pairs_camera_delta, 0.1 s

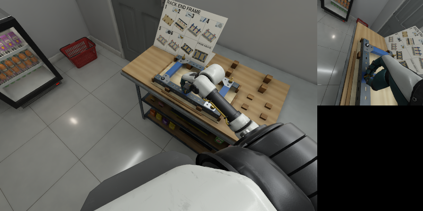R 146 -83 775, 0 54 84, -48 -74 47, 8, tips 15 36 123, 23 58 124, 7 60 125, -10 41 60, -21 40 54. Base. Head -26 57. Camera 709, 0 -54 -84

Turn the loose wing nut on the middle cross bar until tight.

position x=+0 y=+0 z=+0 rotation rx=+0.0 ry=+3.2 rz=+5.1 grip=-1 thumb thumb_x=+1 thumb_y=+1 thumb_z=+0 index index_x=+0 index_y=+0 index_z=+0 middle middle_x=+0 middle_y=-1 middle_z=+0 ring ring_x=+0 ring_y=+0 ring_z=-2 little little_x=+0 little_y=+0 little_z=-1 | base forward=+0 left=+0 turn_left=+0.0
